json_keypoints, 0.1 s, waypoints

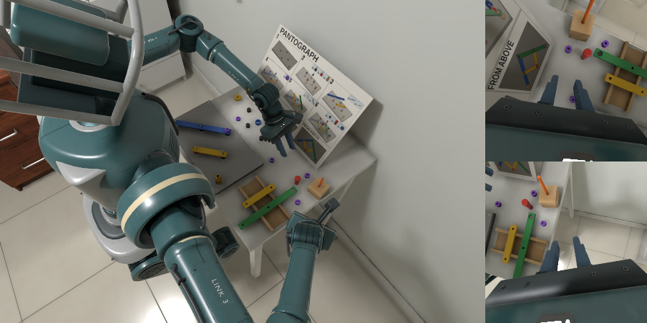R 347 -356 114, 46 21 -86, 43 -90 1, 27. L 463 -109 75, 9 -49 -87, -99 -17 -1, 31. Base. Camera 59 -480 928, 26 43 -87, 82 -57 -4
{"right": {"points": [292.5, -381.8, 217.4, 336.9, -335.0, 113.5, 357.4, -377.7, 113.8]}, "left": {"points": [452.2, -50.4, 178.9, 438.1, -113.1, 74.4, 488.3, -104.3, 74.7]}, "base": [0.0, 0.0, 0.000]}

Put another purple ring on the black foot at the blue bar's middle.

{"right": {"points": [290.6, -391.4, 218.4, 335.2, -345.1, 114.3, 355.6, -387.9, 114.8]}, "left": {"points": [479.8, -122.4, 172.7, 455.3, -182.8, 68.8, 506.3, -182.0, 68.8]}, "base": [-0.5, 0.1, 0.000]}
